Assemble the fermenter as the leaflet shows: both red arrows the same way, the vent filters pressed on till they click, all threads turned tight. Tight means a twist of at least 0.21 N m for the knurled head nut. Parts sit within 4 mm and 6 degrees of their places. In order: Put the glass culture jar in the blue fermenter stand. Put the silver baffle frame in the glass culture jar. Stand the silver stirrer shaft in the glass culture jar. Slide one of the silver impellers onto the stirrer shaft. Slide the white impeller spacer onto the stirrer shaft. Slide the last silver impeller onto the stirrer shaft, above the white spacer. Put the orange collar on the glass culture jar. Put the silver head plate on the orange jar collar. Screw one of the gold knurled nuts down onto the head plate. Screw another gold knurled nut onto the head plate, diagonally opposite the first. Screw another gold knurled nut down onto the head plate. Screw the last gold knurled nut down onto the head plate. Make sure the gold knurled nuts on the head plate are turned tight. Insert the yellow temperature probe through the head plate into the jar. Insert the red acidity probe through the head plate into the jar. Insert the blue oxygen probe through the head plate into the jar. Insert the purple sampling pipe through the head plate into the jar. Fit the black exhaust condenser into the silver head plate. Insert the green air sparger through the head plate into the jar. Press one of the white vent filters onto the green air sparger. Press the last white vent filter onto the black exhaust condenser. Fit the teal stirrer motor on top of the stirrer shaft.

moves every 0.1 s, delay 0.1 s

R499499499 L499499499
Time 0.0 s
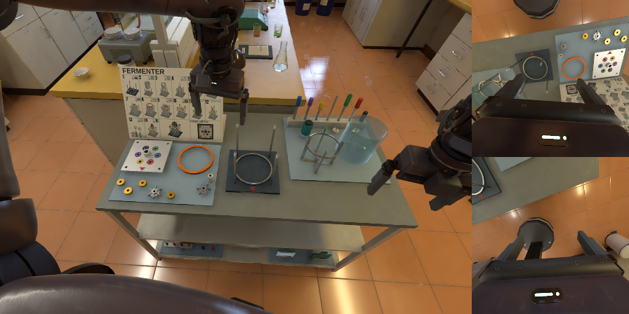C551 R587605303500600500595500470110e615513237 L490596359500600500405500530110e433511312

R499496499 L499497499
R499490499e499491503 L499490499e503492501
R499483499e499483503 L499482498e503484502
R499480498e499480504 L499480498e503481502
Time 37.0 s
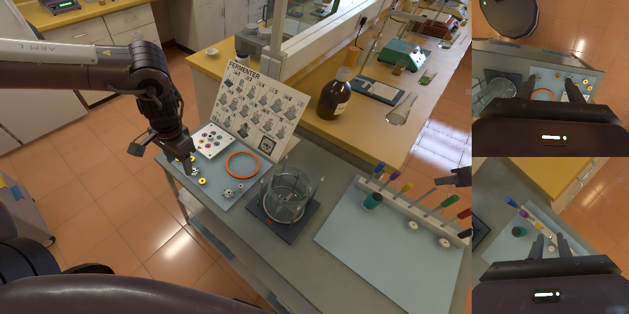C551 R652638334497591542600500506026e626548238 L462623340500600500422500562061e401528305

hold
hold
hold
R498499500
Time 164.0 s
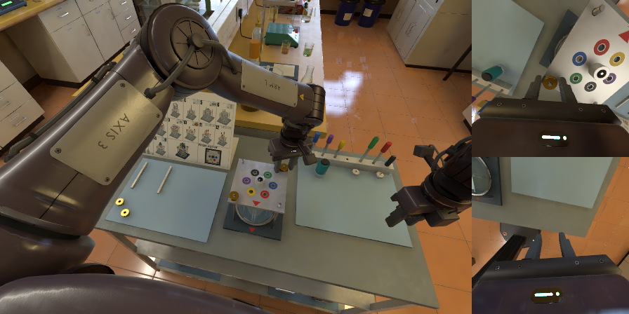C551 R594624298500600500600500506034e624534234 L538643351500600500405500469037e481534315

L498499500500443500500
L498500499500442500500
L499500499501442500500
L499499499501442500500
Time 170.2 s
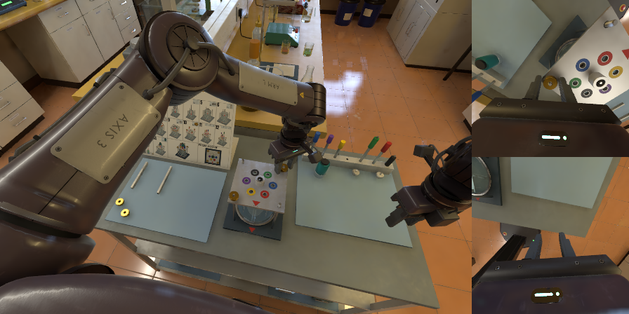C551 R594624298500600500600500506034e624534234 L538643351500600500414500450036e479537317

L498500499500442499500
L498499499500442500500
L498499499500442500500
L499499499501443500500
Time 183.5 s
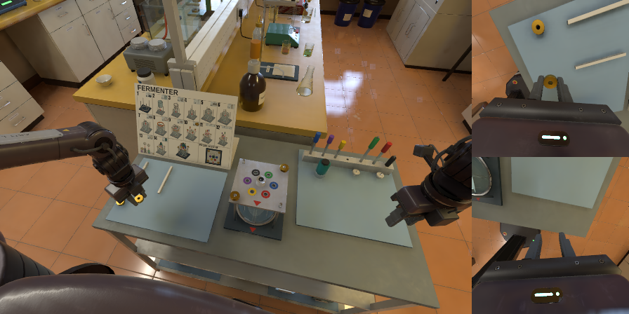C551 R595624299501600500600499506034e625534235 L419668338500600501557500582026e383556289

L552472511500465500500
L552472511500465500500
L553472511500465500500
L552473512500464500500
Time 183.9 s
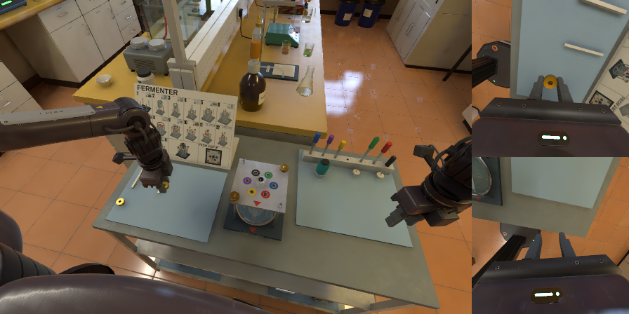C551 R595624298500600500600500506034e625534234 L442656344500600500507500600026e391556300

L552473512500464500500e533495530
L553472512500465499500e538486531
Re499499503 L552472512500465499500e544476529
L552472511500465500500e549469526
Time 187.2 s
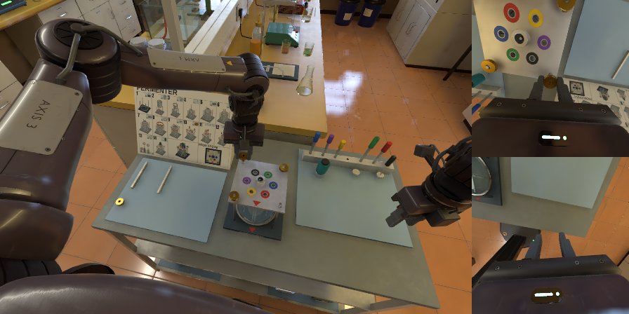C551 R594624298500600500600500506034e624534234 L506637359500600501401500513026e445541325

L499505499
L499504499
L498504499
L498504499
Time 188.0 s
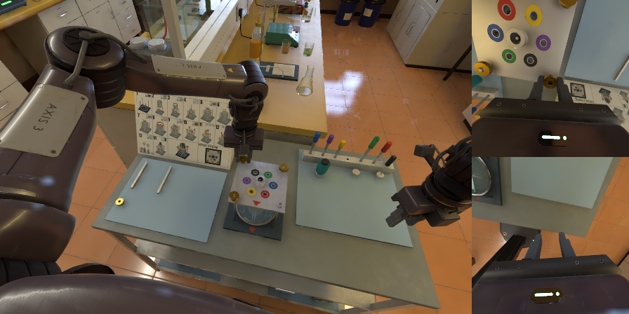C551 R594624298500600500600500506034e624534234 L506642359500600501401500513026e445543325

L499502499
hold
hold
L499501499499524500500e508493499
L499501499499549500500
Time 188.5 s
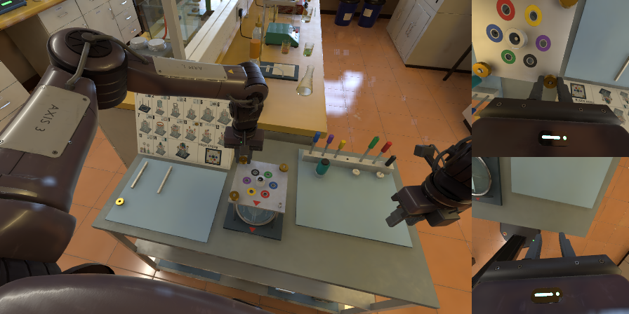C551 R594624298500600500600500506034e624534234 L506642359500600501401500513026e446544326

L499501499500557500500
L499501499500557500500
L498501499500557500500
L498501499500558500500e505499500
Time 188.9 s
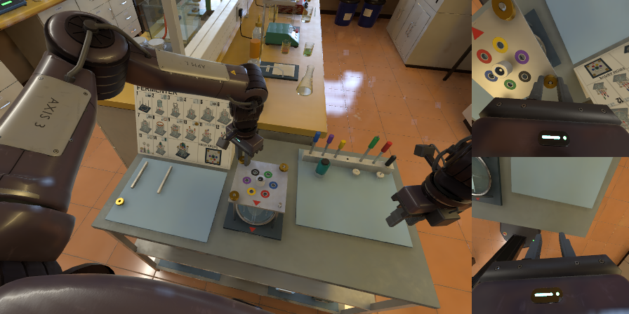C551 R594623298500600500600500506034e624534234 L506642359500600500432500573026e448538325

L498501499500558501500e504504501
L498501499500557501500e504504501
L498501499500557500500e503501500
L498501499500557500500e503502500
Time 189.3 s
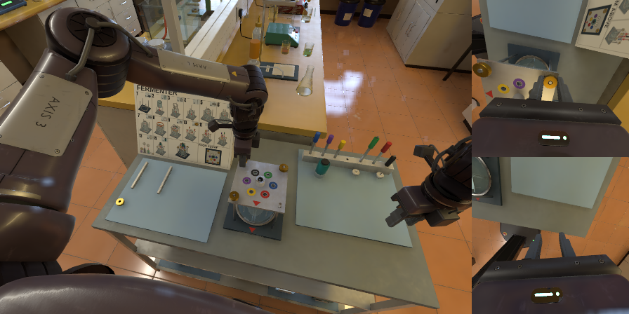C551 R594624298500600500600500506034e624534234 L506643359499600500524500597026e449538325

L498501499500557500500e503501500
L498501499500557500500e502501500
L498501499501557500500e502504501
L498501499500557500500e502504501
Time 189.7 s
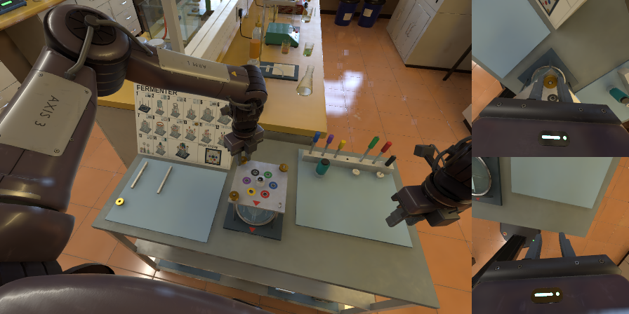C551 R594624298500600500600500506034e624534234 L506642359500600500585500553026e449537324

L498501500500557500500e503501500
L498501500500557500500e502502500
L498501500500557500500e501505501
L498501500500557500500e502504501
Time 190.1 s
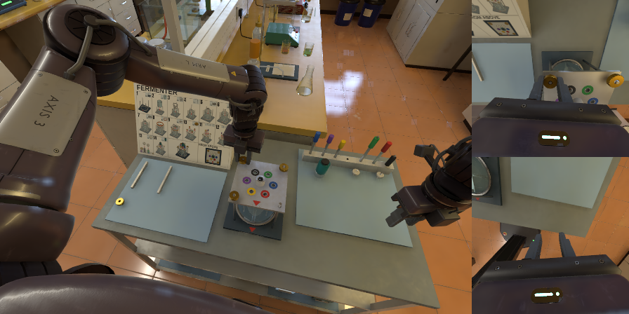C551 R594624298500600500600500506034e624534234 L506642359500600500595500469026e449537325

L498501500500557500500e503500500
L498501500500557500500e503501500
L498501499501557500500e502504501
L498501499500557500500e503501500
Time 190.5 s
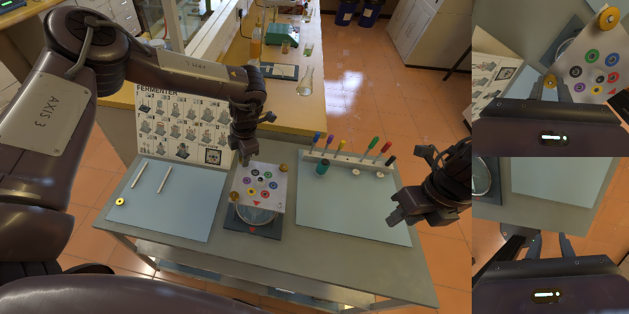C551 R594624298500600500600500506034e624534234 L506642359500600500526500403026e449538325

L498501499500557500500e504501500
L499501499500557500500
L499501499500557500500
L498501499500553500500
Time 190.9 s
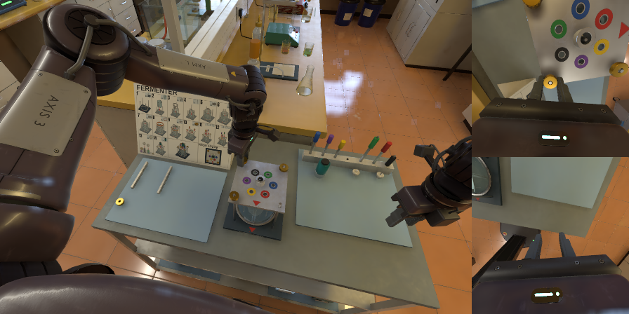C551 R594624298500600500600500506034e624534234 L506642359500600500442500418026e449536324

L498501499500533500500
hold
hold
hold
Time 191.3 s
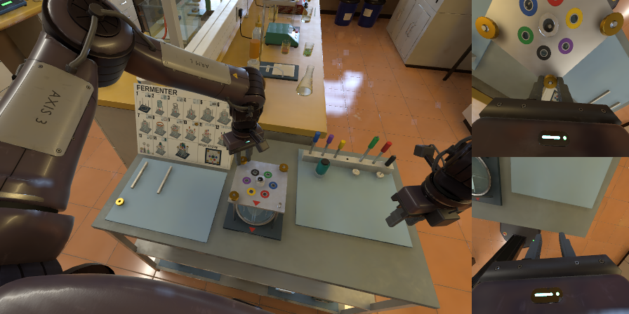C551 R594624298500600500600500506034e624534234 L506642359500600500410500457026e451533323

L498499499500500500500
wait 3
L498499499500500500510
hold
hold
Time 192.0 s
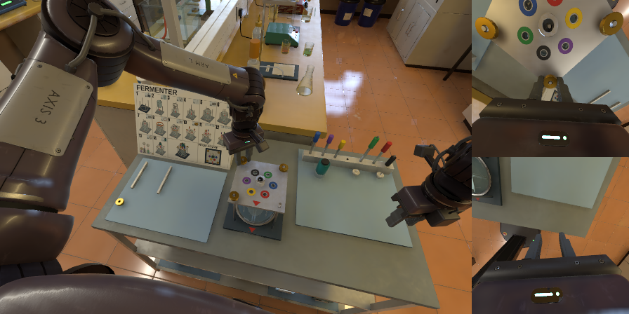C551 R594624298500600500600500506034e624534234 L506642359500600500409500457026e451532323

hold
hold
L499500499
L500500499500490500500
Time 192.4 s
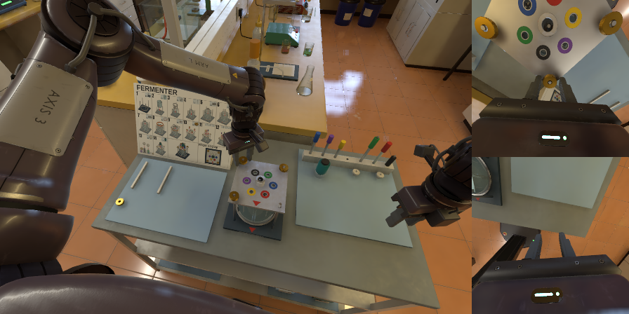C551 R594624298500600500600500506034e624534234 L506642359500600500410500457036e452532323

L500501499500468500500
L499501499500451500500
L498500500500444500500
L498499500501443500500
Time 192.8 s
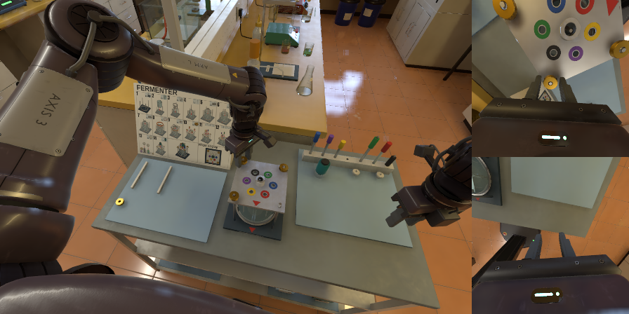C551 R594624298500600500600500506034e624534234 L506643358500600499436500423036e450536324

L499500499501444500500
L499500499500444500500
L499499499500443500500
L498499499500443500500
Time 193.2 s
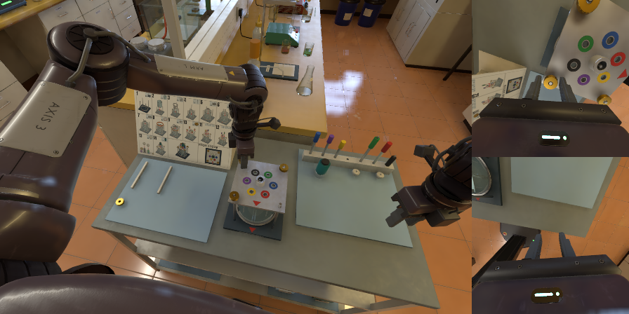C551 R594624298500600500600500506034e625534234 L506643359500600500518500402036e447543325

L498500499500444500500
L499500499501444500500e500506501
L499499499501443500500e504500500
L499499499500443500500e504498500
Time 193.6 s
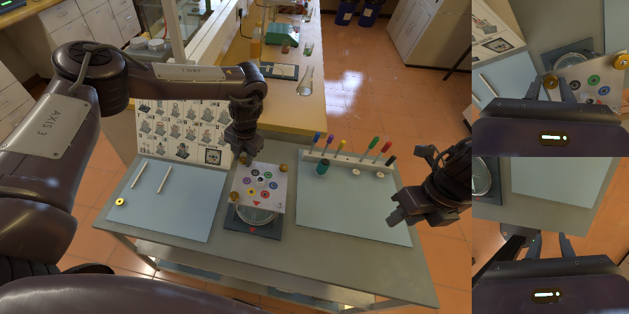C551 R594624298500600500600500506034e625534234 L506643359500600500587500450036e445548325

L499500498500444500500e505499500
L499499499500444500500e504500500
L499499499500443500500e504500500
L498499499500443500500
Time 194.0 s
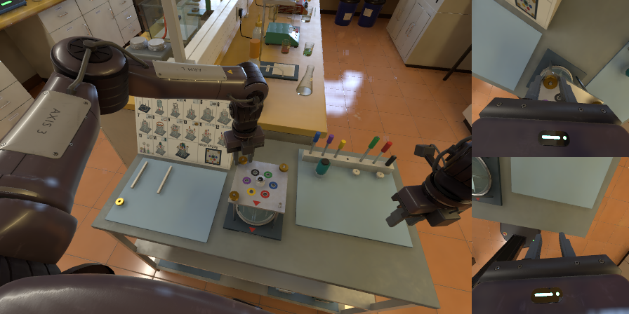C551 R594623298500600500600500506034e624534234 L506643359499600500594500534036e445547326

L499499499500444500500e502501501
L499500499500444500500e505498500
L499499499501444500500e504500500
L499500498500443500500e504501500
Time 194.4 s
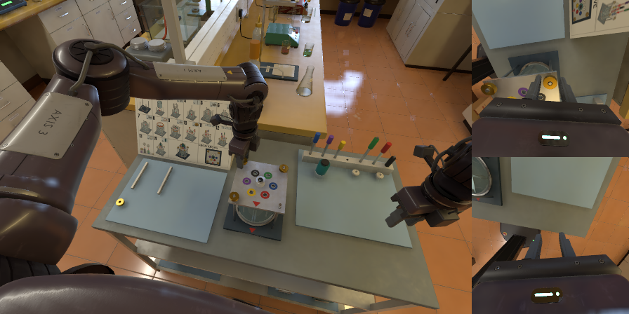C551 R594624298500600500600500506034e625534234 L506643359500600500534500594036e446547326

L499499499500443499500
L498500499500452500464e504504500
L498500499500475500500
L499498499500493500500
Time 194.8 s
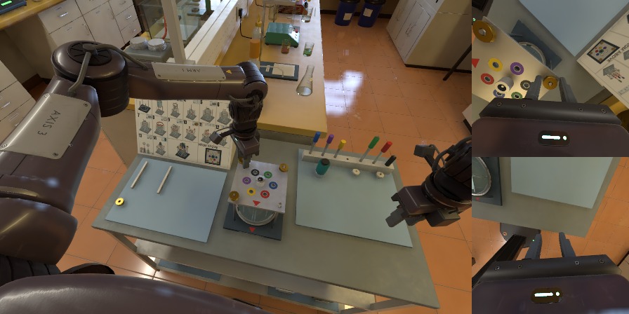C551 R594624298500600500600500506034e624534234 L506643359500600500461500592036e445548326

L499499499
hold
hold
L499499500500510500500
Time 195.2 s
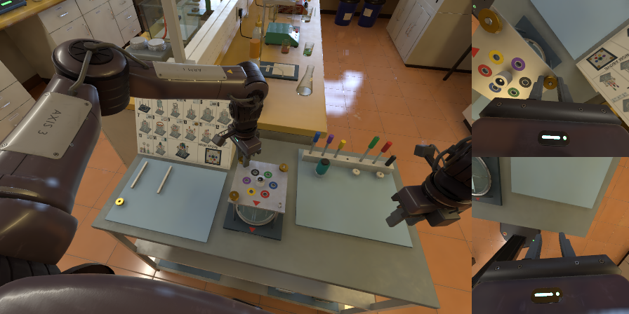C551 R594623298500600500600500506034e624534234 L506643359499600499449500586026e445548326

L499499500500533500500
L499499500500551500500e507488499
L499499499500557499500
L499499499500558500500
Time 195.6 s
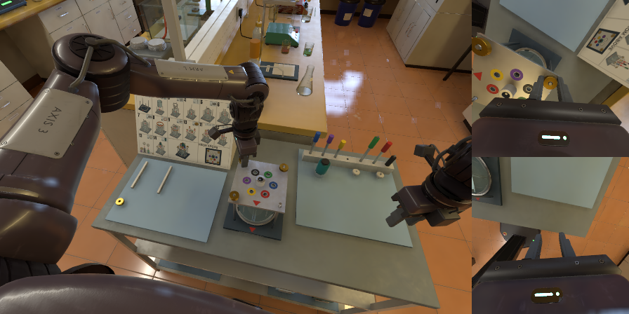C551 R594623298500600500600500506034e624534234 L506643359499600500491500600026e447545326

L499499499500558500500e510486498
L499499499500558500500
L499499499500558500500
L498499499500558500500e503500500
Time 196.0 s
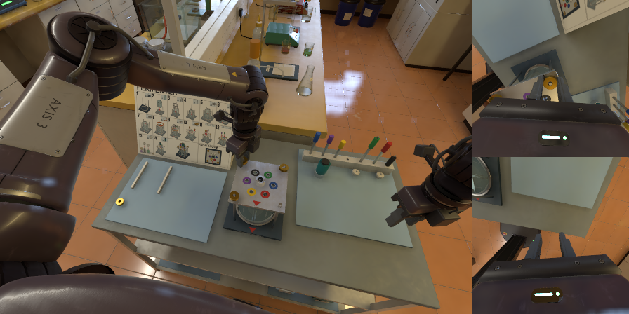C551 R594624298500600500600500506034e625534234 L506643359499600500572500570026e449538324

L498499499500558500500
L498499499500558500500e503500500
L498499499500558500500e502501500
L498499499500558500500e503500500
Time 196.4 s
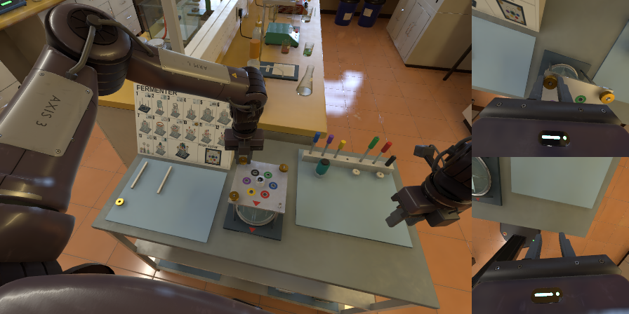C551 R594624298500600500600500506034e624534234 L506643359500600501599500488026e449537324

L498499499500559500500e503501500
L498499499500558500500e502501500
L498499499500558500500e502504501
L498499499500558500500
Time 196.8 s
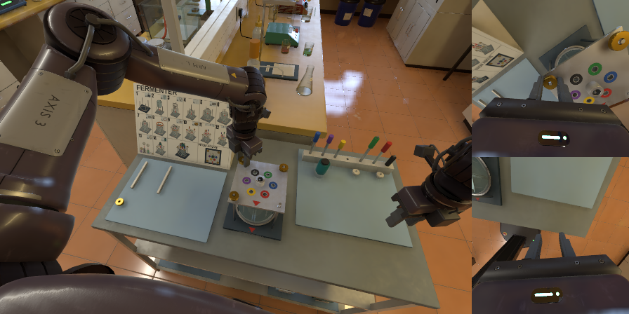C551 R594624298500600500600500506034e624534234 L506643359500600500552500415026e449536324

L498499499500558500500e504501500
L498499499500558500500e502505501
L498499499500558500500
L498499499500558500500
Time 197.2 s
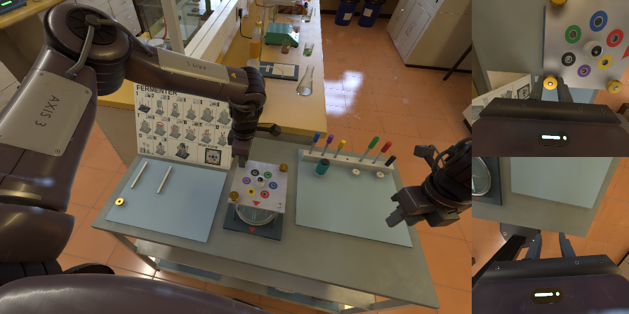C551 R594624298500600500600500506034e624534234 L506643358500600500466500406026e449537324

L498499499500558500500
L498499500500549500500
L498499500500526500500
hold
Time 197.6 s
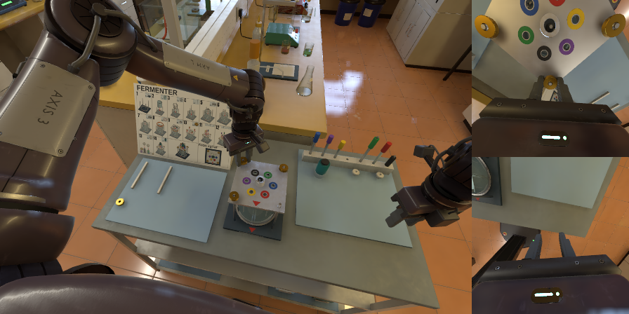C551 R594624298500600500600500506034e624534234 L506644359500600499411500455026e453532323

L498499500501501500500
hold
hold
L498499499500499500510
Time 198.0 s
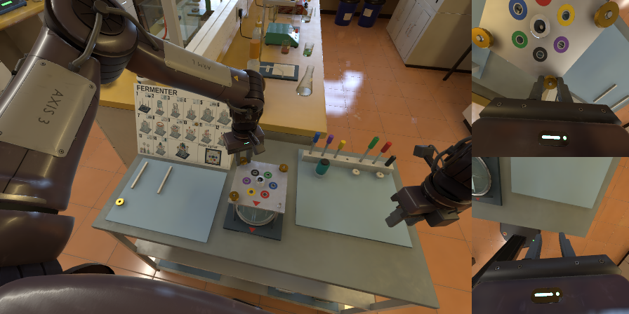C551 R594624298500600500600500506034e624534234 L506644359500600500405500469026e453531322

hold
hold
hold
hold
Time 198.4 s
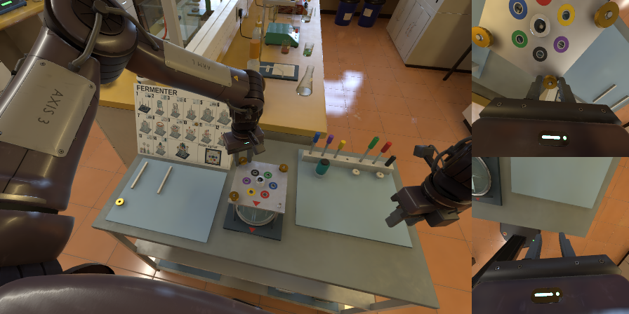C551 R594624298500600500600500506034e624534234 L506643359500600499405500468033e453531322

hold
L500500499500491500500
L500500499500468500500
L499499500500450500500
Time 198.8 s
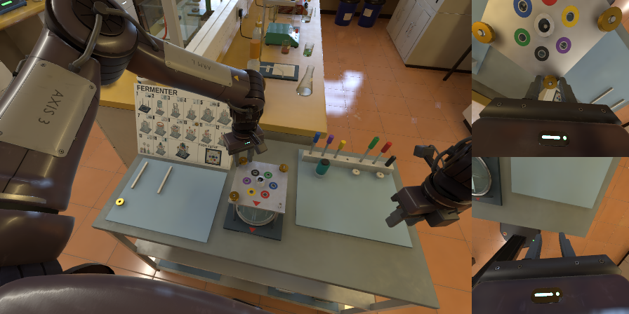C551 R594624298500600500600500506034e624534234 L506644359500600500410500456036e453532323

L498499499500443500500e487526506
L498500499500442500500
L497500499500442500500
L499499500501442500500
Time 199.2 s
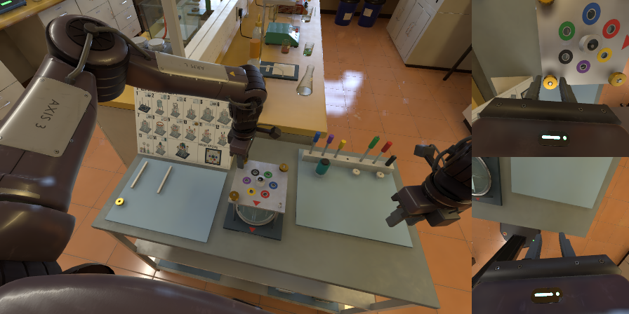C551 R594623298500600500600500506034e625534234 L506643359500600500476500403036e448540325

L499500499500442500500e498513502
L499500499500442500500
L499499499500442500500
L499500499500442500500e500509501
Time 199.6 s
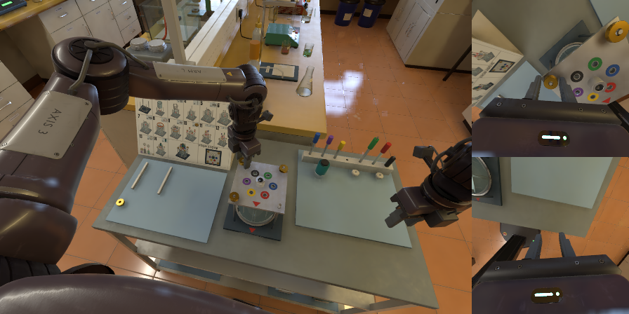C551 R594625298500600500600500506034e624534234 L506644359500600500561500421036e445547326

L499499499501442500500e503500500
L499499499501443500500e503500500
L499499498500443500500e504500500
L499499499500442500500e506499500
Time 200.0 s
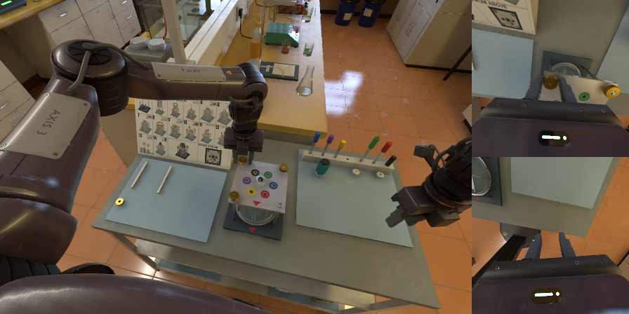C551 R594624298500600500600500506034e624534234 L506643359500600501600500497036e445548326

L499499499500442500500e505501500
L498499499500442500500e505500500
L498499499500442500500e504501500
L499499499500442499500e504502500
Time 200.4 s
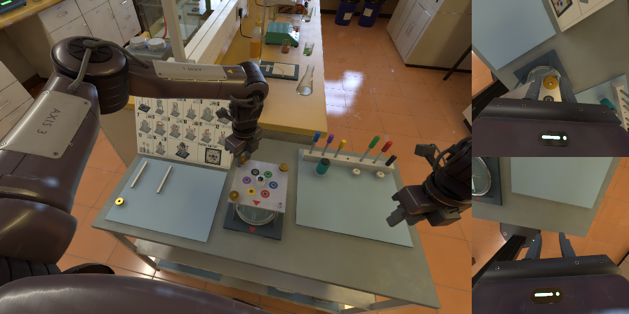C551 R594623298500600500600500506034e624534234 L506643359499600500565500576036e445547325

L499500498500442499500e503499500
L499500499500442500500
L499500499500442500500e505503500
L498499499500451500464
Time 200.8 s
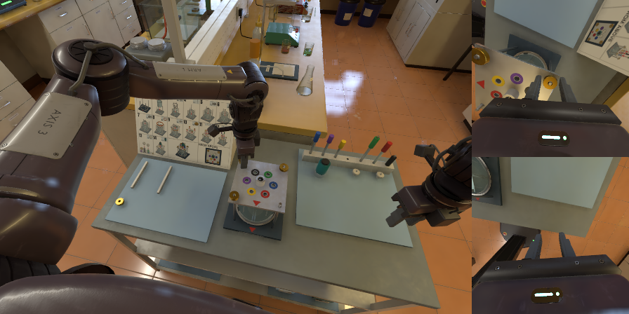C551 R594623298500600500600500506034e624534234 L506643359499600500481500598036e445548326

L499498499500474500500
hold
hold
hold
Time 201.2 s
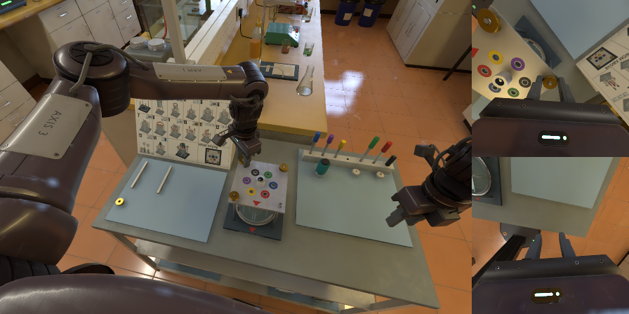C551 R594623298500600500600500506034e624534234 L506643358499600499449500586028e445548326

hold
L498500499500509500500
L498500499500532500500e505492500
L498500499500551500500
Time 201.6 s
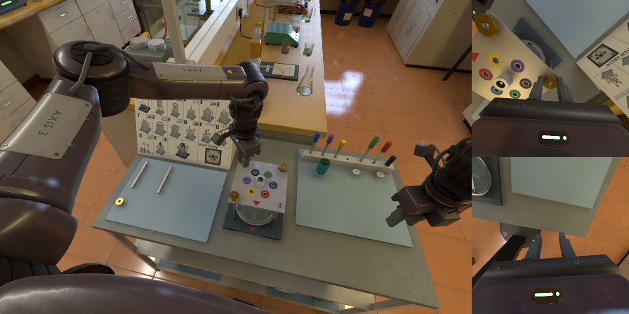C551 R594624298500600500600500506034e624534234 L506643359499600500460500592027e445548326

L498500499500557500500
L498500499500558500500e509486498
L498500499500558500500
L498500499500558500500
